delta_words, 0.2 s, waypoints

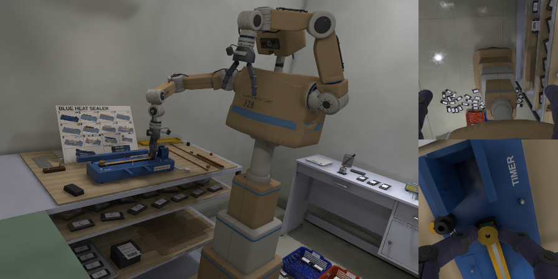R -226 505 1448, 0 100 0, 41 0 -91, 19, tips 0 -18 146, 0 17 146. L 120 76 1079, 0 100 0, -69 0 73, 126, tips 0 75 146, 0 -74 147. Base. Camera 600, 4 25 97, 99 -15 0

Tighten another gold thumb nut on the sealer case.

R right 1 up 2 ccw 24 open 6t500496500i500504500 L right 0 tipaway 0 B500500500
